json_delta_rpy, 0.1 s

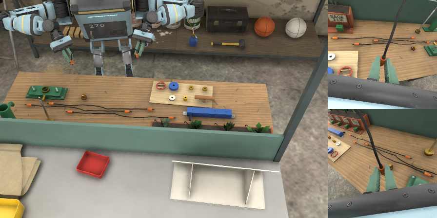R 482 -181 208, 70 41 -58, 51 -86 0, 12. L 483 183 213, 71 -41 -57, -50 -87 0, 12. Base. Camera 1877 154 1398, -64 8 -77, 13 99 -1

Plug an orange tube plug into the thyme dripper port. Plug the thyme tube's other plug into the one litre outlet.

{"right": {"grip": 0.00}, "left": {"grip": 0.00}, "base": {"forward": 0.8, "left": 2.1, "turn_left": 0.0}}
